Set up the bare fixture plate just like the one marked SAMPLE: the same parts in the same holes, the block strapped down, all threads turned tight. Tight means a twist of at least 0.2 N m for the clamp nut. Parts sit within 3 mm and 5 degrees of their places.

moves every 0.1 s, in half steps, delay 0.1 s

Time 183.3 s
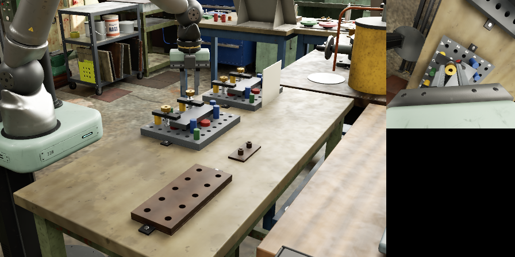C523 R496596546500600500600500502026e423490521

R500510500
hold
hold
R500504500500534500500
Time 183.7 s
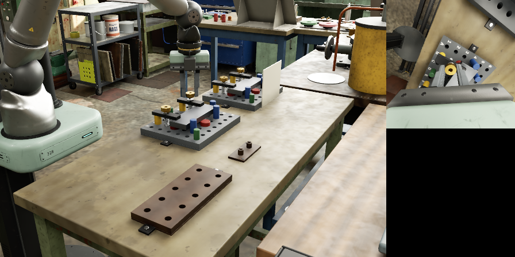C523 R496597546500600500600500502026e424491520

R500504500500572500500
R500504500500594500500
R500504500500606500500
R500504500500610500500
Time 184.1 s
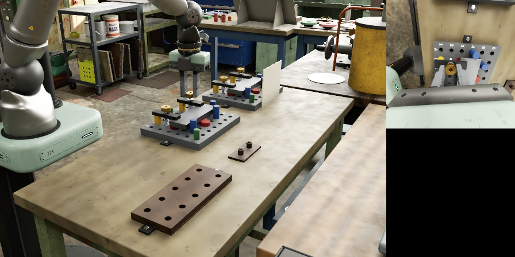C523 R496597546500600500586500449026e423490523

R500504500500612500500
R500504500500612500500
R500504500500612500500
R500504500500612500500
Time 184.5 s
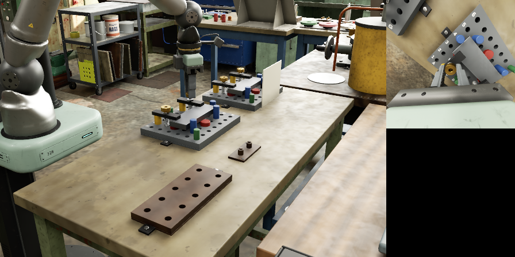C523 R496597546500600500519500402026e423489529

R500502500500612500500
R500502500500612500500
R500502500500612500500
R500502500500610500500
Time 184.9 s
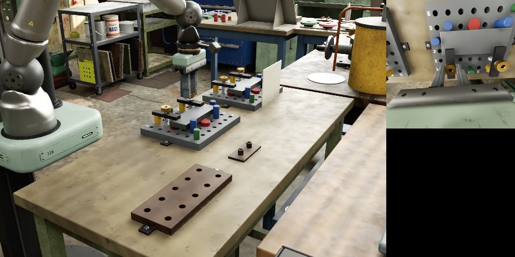C523 R496597546500600500438500421026e422489533

R500502500500610500500
R500502500500610500500
R500502500500610500500
R500502500500610500500
